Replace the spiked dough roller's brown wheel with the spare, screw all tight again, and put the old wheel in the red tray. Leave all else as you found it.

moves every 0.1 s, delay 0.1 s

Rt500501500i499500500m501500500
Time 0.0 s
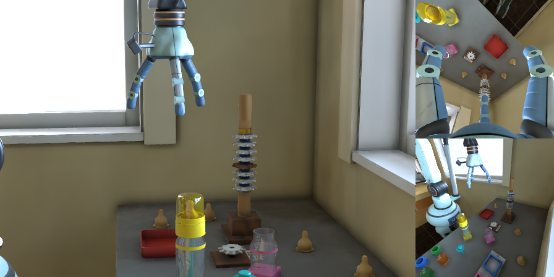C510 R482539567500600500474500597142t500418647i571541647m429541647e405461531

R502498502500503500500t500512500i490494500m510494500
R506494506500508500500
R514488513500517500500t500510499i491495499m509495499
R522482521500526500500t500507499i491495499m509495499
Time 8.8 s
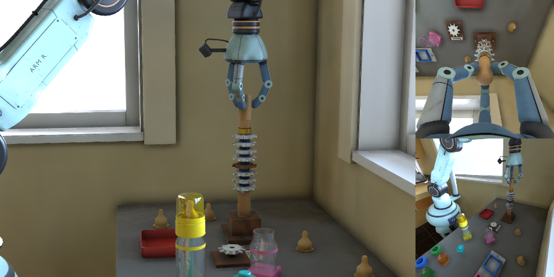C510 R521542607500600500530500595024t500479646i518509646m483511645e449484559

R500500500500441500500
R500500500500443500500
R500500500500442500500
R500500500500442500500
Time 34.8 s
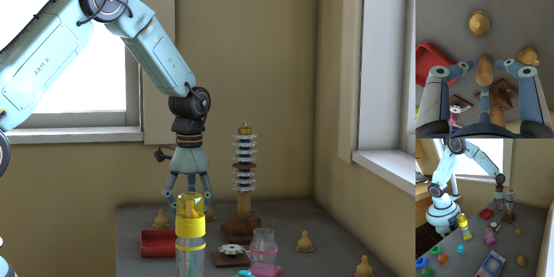C510 R489606617500600500590500543046t500469646i526515646m473516646e446487569

R500484500500510500500t500499500i500501500m499500500
R500470500500519500500t500504499i496497499m504498499
R500456500500527500500t500499501i502501501m498501501
R500449500500531500500i502501501m499501501
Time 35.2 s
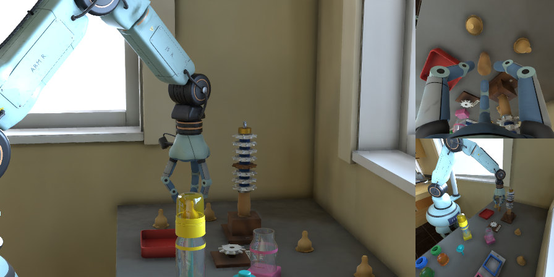C510 R489596617500600500598500522039t500471646i523513646m476514646e444483566

R500447500500533500500
R500445501500535500500m499501500
R500444500500535500500
R502446499500535501500
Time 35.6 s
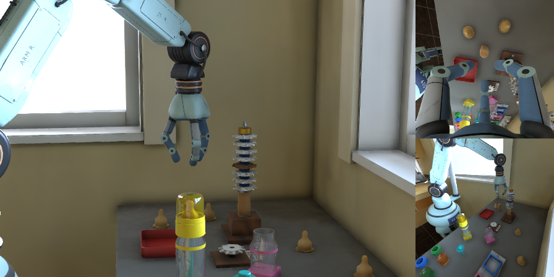C510 R489572617500600501596500472043t500470647i526515647m474515647e436476560

R505446499500537501500
R515453496499540500500
R526460492499542500500
R537475488500541501500
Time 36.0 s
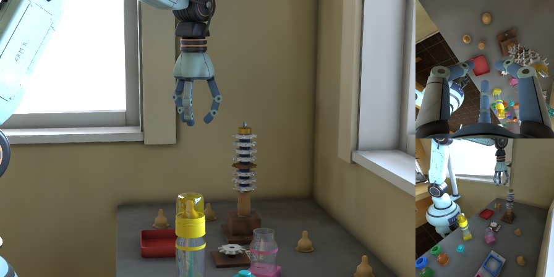C510 R494550616500600500565500424044t500470647i526515647m474515647e433473556

R546487485500539500500
R550496484499536500500
R546500485499531500500
R533503489500523499500
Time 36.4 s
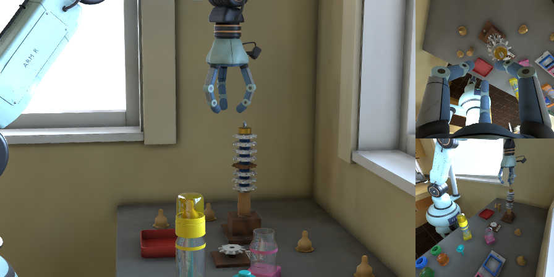C510 R513544609499600500514500401044t500470647i526515647m474515647e442479558

R519504493500514499500
R508502497500507499500
R502501500
hold
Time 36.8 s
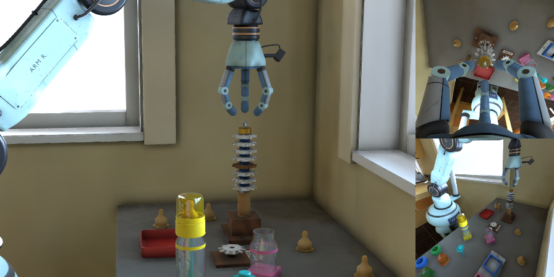C510 R521546607500600500495500400044t500470647i526515647m474515647e449483559

R500500500500500500500
hold
R500501500500501500500
R500503500500507500500
R500507500500515500500
R500514500500526500500
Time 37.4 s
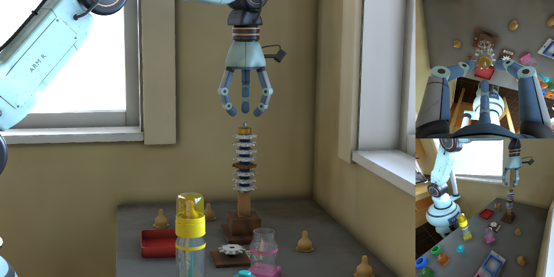C510 R521546607500600500490500400044t500470647i526515647m474515647e449483559

R500518500500535500500
R500516500500533500500
R500512500500525500500
R500510500500515500500
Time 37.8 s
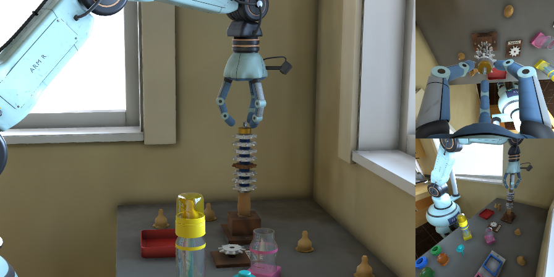C510 R521553607500600500449500414044t500470647i526515647m474515647e449484559

R500508500500507500500
R500505500
hold
R500500500500500500500
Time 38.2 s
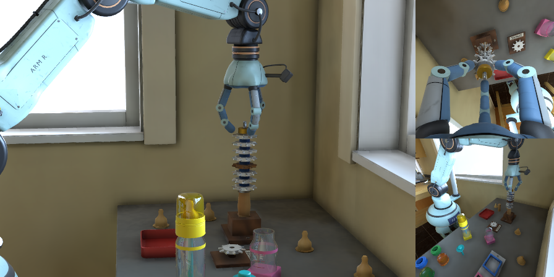C510 R521556607500600500437500423044t500470647i526515647m474515647e449484559

hold
Rt500506500i494497500m505497500
Rt500505499i496498499m503498499
Rt500513495i483490493m516491493
Rt500505500i496497500m504498500
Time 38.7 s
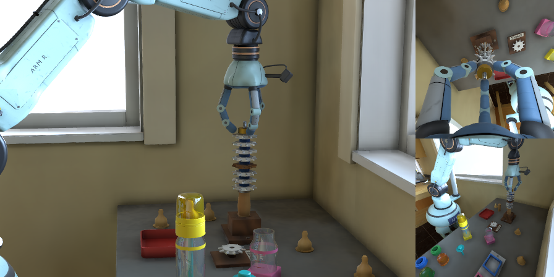C510 R521556607500600500437500423034t500475646i521513646m478513646e449484559

R500500500500499500500i499499502
Rt500506498i491495496m509495497
Rt500518490i475486483m524486484
Rt500527483i467481472m533481473
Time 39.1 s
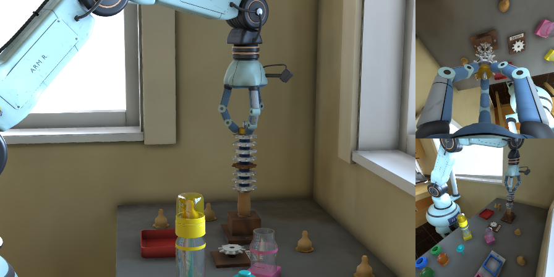C510 R521556607500600500437500422024t500480646i517509645m482510645e449484559

R500500500500499500500t500525484i468483474
Rt500524485i469484476m532482475
R499499500500498500500
R499499500500491500500t500523486
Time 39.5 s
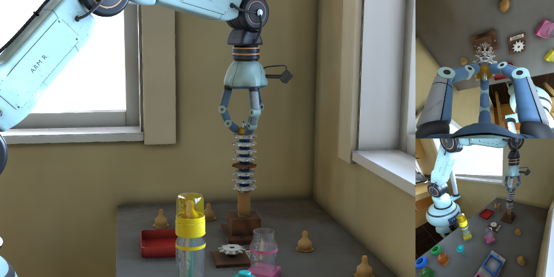C510 R521556607500600500438500421021t500482644i515509644m482510644e449484559

R500499500500483500500
R500499500500478500500
R500499500500476500500
R500499500500475499500i472480476m535486475
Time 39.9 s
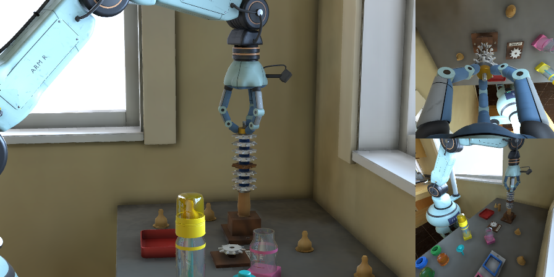C510 R521556607500600500460500408022t500482644i513512644m481506644e449484559

R500499499500476499500t500518491i479480483m531492482
R499499499500476500500t500515492i482480485m530496484
R499499500500476500500t500518490i480476482m533496481
R500499500500476500500t500521488i478473478m537496477
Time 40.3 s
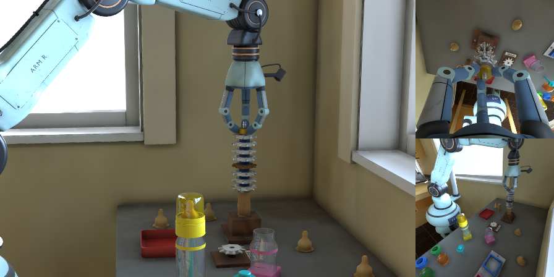C510 R521556607500600500495500400022t500482644i511515644m480502644e449484559

R500499500500477500500t500522487i477471476m538496475
R500499499500486500500m539497475
Ri477471476m538497476
R500499500500499500500
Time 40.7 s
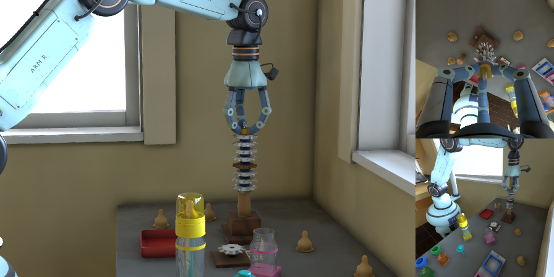C510 R521556607500600500521500402021t500482644i516512645m484506644e449484559

Rt499522487i469476474m531492478
Ri464482474m526489481
Ri461484474m522488482
Rt500511495i478491490m512493492
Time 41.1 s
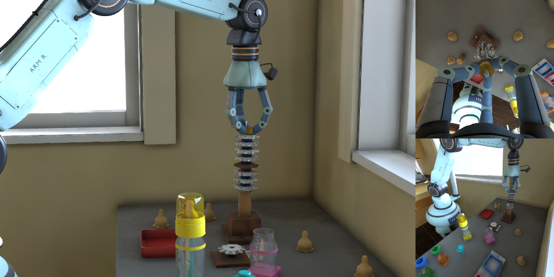C510 R520556607500600500521500402022t500482643i524505645m492511642e449484559

Rt500499500i500499500m501500500
Rt500498500i502500500m499501500
Rt500496500i503501500m497502500
R501500500500501500500t500491501i505505500m489505501
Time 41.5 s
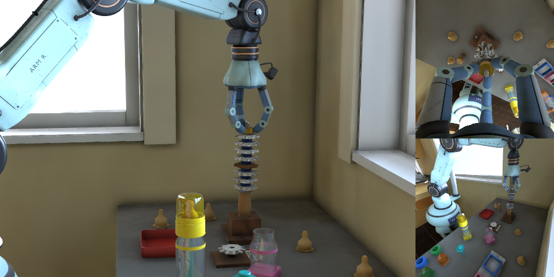C510 R520556607500600500521500402026t500480644i527506646m490512643e449484559

Rt500488502i504508501m484505502
R500500500500514500500t500492502i500507501m486503503
R500500500500536500500i499505500m492501502
R500500500500551501500i498503500
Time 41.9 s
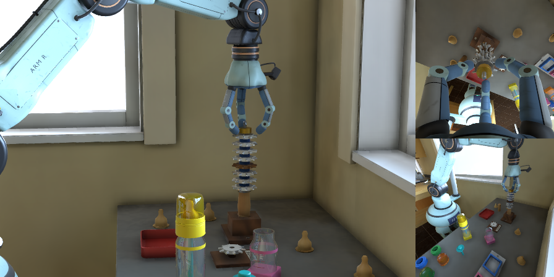C510 R521556607501600500505500400047t500469646i529514647m475517646e449484559

R500500500500557501500
R500500500500545500500m499500500
R500500500500521500500
hold
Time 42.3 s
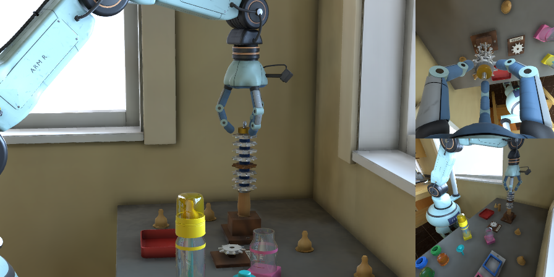C510 R521556607500600500440500420048t500468646i528516646m473516646e449484559

hold
Rt500504500i496498500m503497500
hold
R499500500499499500500t500504500i496498500m503498500
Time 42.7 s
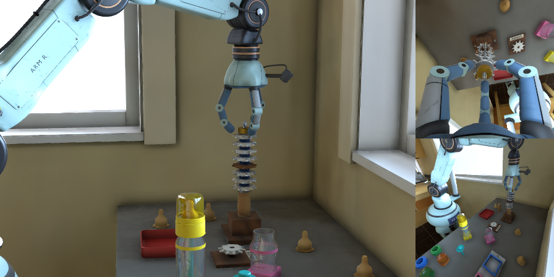C510 R521556607500600500439500421044t500470646i526515646m474515646e449484559

Rt500504500i496498500m504498500
R500500500500499500500t500504500i496498500
R500500500501495500500t500504500i496498500m504498500
R500500500500476500500t500504500i496498500m504498500
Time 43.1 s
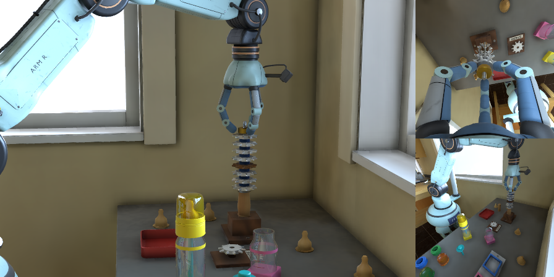C510 R521556607500600500441500420034t500475646i521512646m478513646e449484559

R500500500500456500500t500504500i496498500m504498500
R500500500500446500500t500504500i496497500m504498500
R500500500500442500500t500499500i499499500m504498500
R500500500500441500500t500502499i497498498m503498498
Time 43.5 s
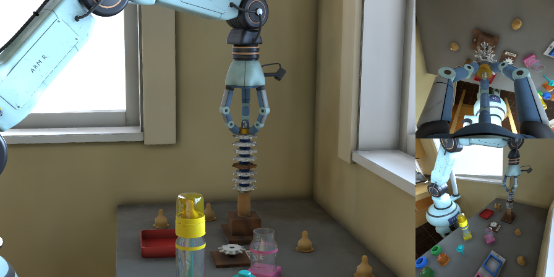C510 R521556607500600500502500400026t500479647i518511647m481511647e449484559

R500500500500443500500t500507497i492495496m507496496
R500500500501443500500t500512495i488492493m512494494
R500500500501442500500i488491493m513495494
R500499500500442500500i489490494
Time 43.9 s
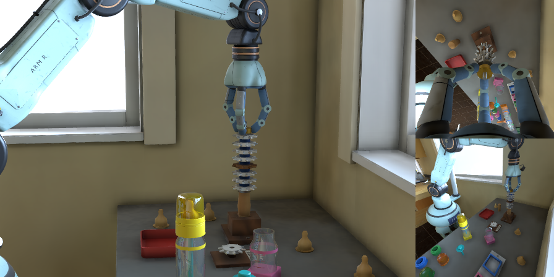C510 R521556607500600500577500437024t500480646i516511646m482509646e449484559

R500499500500441500500
R500499500500441500500
R500499499500442500500m512496495
R500499500500443500500
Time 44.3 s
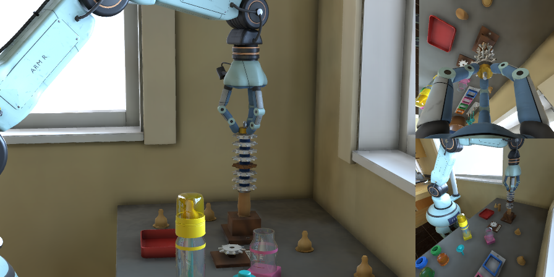C510 R521556607500600500598500519024t500480646i517511646m483509646e449484559

R500499500500442500500
R500499500500443500500
R500499500500443500500i489489494m512497495
R500499500500442500500
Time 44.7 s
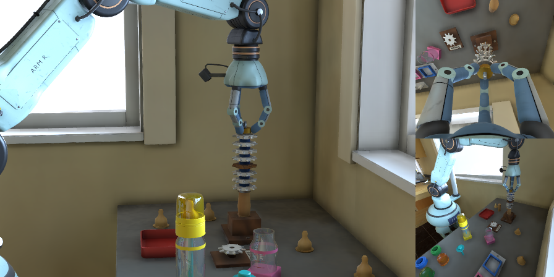C510 R521556607500600500549500587024t500480646i517511646m483509646e449484559

R500499500500442500500
R500499500500442500500
R500499500500441500500
R499499500500442500500
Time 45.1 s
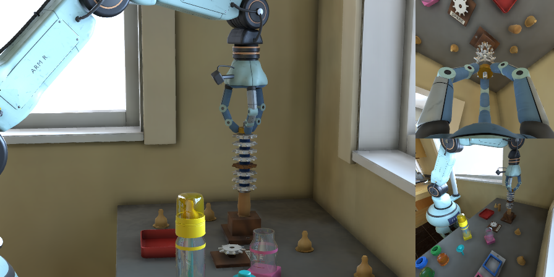C510 R521556607500600500465500594024t500480646i517510646m483510646e449484560

R499499500500442500500
R500499500500442500500
R500499500501442500500
R500499500501442500500
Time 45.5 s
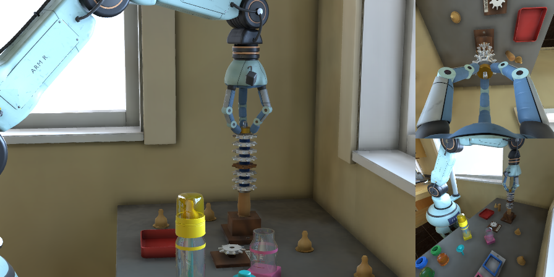C510 R521556607500600499406500533024t500480646i517510646m483510646e449484560

R500499499500447499500
R500500499500466499500
R499500500500488500500
R500499500
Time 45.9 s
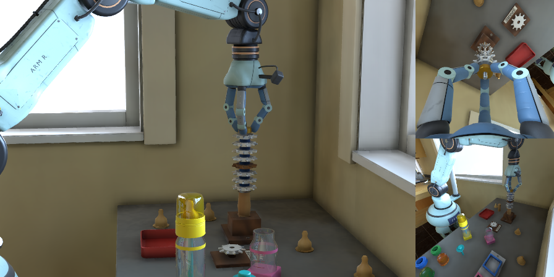C510 R521556607500600500404500473024t500480646i517510646m483510646e449484559

hold
Ri488489493
Rt500507497i491491495m509497496
Rt500503499i497497499m503499499
R500500500500504500500t500499500i501501500m499501500
R500500500500524500500t500497500i503502500m497502500
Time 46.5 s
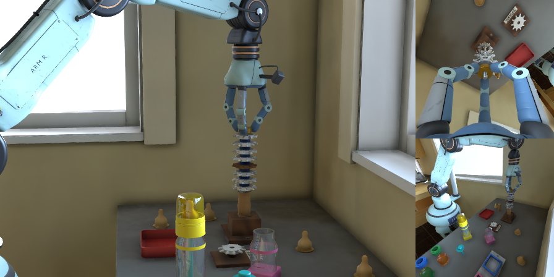C510 R521556607500600500404500472024t500480646i518510647m483510646e449484559

R500500500500545500500t500495500i504502500m496502500
R500500500500556500500t500494500i505503500m495503500
R500500500500558500500t500496500
R500500500500557500500i502501500
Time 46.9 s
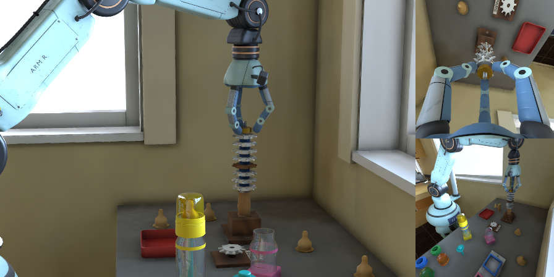C510 R521556607500600500404500529034t500474646i522513647m479512646e449484559

R500500500500558500500
R500500500500558500500
R500500500500557500500
R500500500500559501500
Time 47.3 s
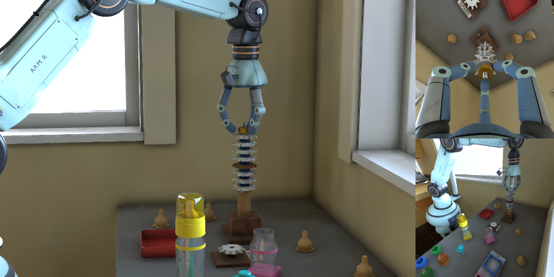C510 R521556607500600500459500591039t500473646i524514647m477514646e449484559

R500500500500558501500
R500501500500558500500
R500501500500558500500
R500500500500557500500
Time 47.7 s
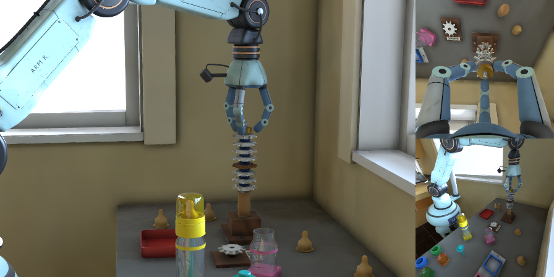C510 R521556607500600500544500590039t500473646i524514647m477514646e449484559

R500500500500558500500
R500500500500557500500
R500500500500557500500
R500500500500557500500
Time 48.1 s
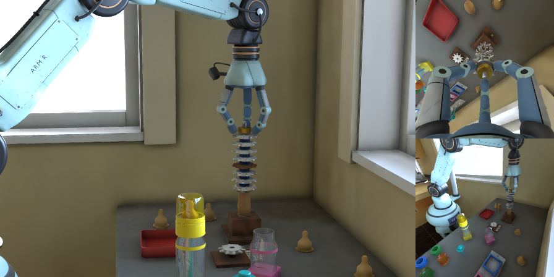C510 R521556607500600500597500524039t500473646i524514647m477514646e449484559

R500500500500558500500
R500500500500558500500
R500500500500558500500
R500500500500557500500
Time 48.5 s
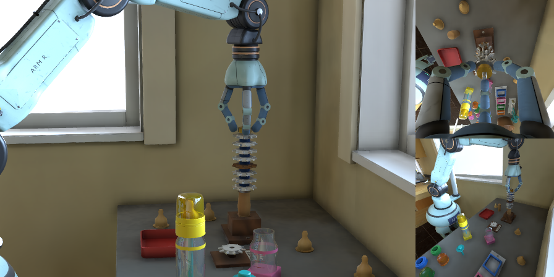C510 R521556607500600500581500441039t500473646i524514647m477514646e449484559

R500500500500558500500
R500500500500558500500
R500500500500558500500
R500500500500558500500
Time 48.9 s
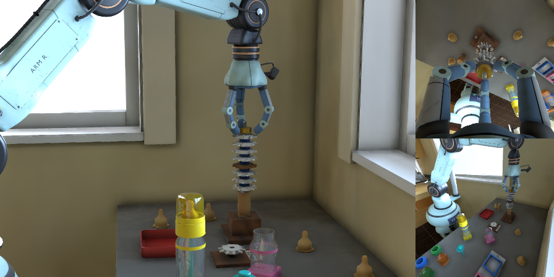C510 R521556607500600500508500400039t500473646i524514647m477514646e449484559

R500500500500554500500
R500500500500534500500
hold
hold
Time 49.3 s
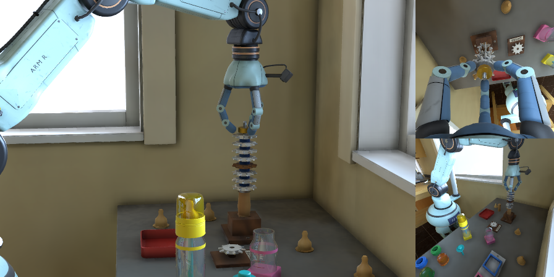C510 R521556607500600500440500420039t500473646i524514647m477514646e449484559

hold
Rt500504501i496497500m503498501
hold
Rt500505500i495497500m504498500
Rt500506500i495498500m505497500
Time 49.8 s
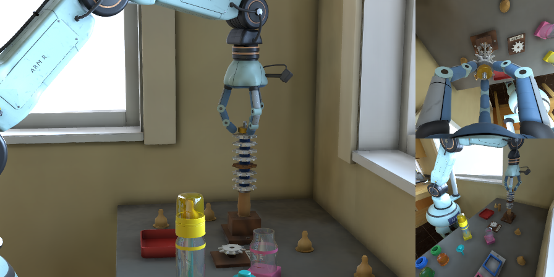C510 R521556607500600500439500421033t500475647i521512647m478513647e449484559

R500500500500499500500t500506500i495498500m505497500
R499500500500495500500t500506500i495497500m504497500
R499500500500476500500t500503498i496497498m504497498
R500501500500456500500t500507496i491494495m510495495
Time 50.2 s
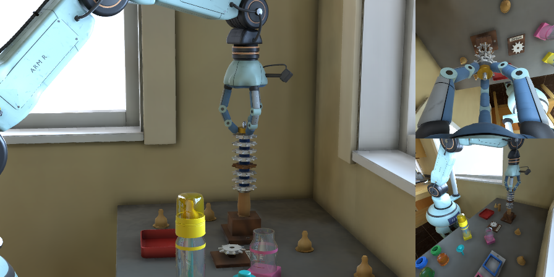C510 R521556607500600500442500419025t500480648i517511648m481511648e449484559

R500501500500446500500t500511494i487491492m515492492
R500500499500442500500m515493492
R500500499500442500500
R500499500500442500500
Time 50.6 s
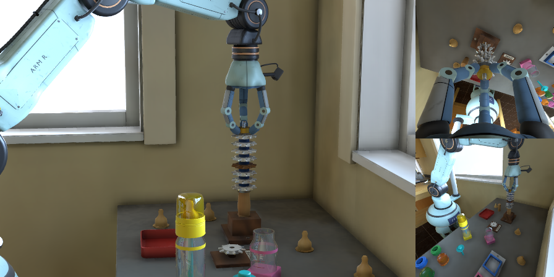C510 R521556607500600500513500401023t500481646i516509646m482510647e449484559

R500499500500442500500i487493493
R500500500500442500500
R500499500500443500500
R500499500500442500500
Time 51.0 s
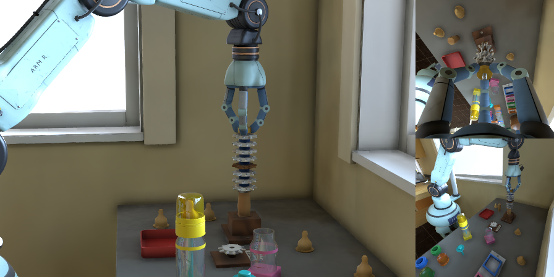C510 R521556607500600500584500446023t500481646i516509646m482510646e449484559

R500500500500441500500
R500499500500441500500
R500499500500442500500
R500500500500442500500
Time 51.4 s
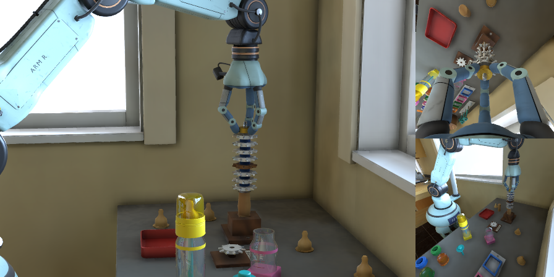C510 R521556607500600500596500529023t500481646i516509646m482510646e449484559

R500499500500442500500
R500499500500443500500
R500500500500442500500
R500499500500442500500
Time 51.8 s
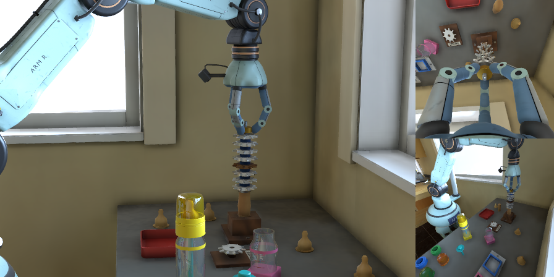C510 R521556607500600500539500592023t500481646i516509646m482510646e449484559

R500499500500443500500
R500499500500443500500
R500499500500442500500
R500499500500441500500
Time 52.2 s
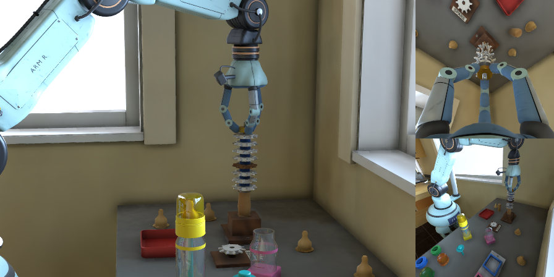C510 R521556607500600500456500590023t500481646i516509646m482510646e449484559

R500499500500442500500
R500499500500442500500
R500499500500443499500
R499499500500446499500
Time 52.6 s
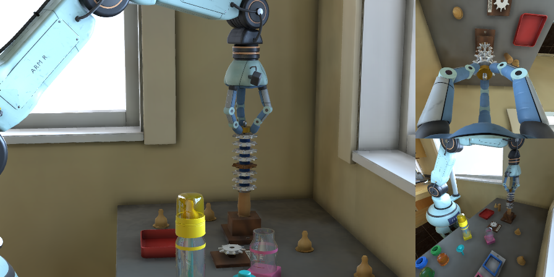C510 R521556607500600500403500524023t500481646i516509646m482510646e449484559

R499499500500465500500
hold
hold
hold
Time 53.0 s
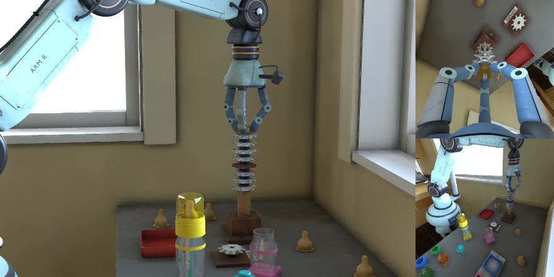C510 R521556607500600500404500472023t500481646i516509646m482510646e449484559

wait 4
Rt500505498i493497497m508496497
Rt500501500i499500500m501500500
Rt500498500i502501500m498501500
R500499500500504500500t500496500i503502500m497502500
R500499500500524500500t500493499i507504499m495503499
R500500500500545500500t500494500i506503500
